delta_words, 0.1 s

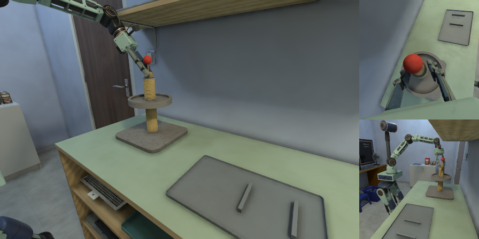R -155 53 812, 57 82 -6, -9 -1 -100, 52. Base. Camera 1232, 0 35 94, 100 1 0

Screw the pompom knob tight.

R near 3 ccw 24
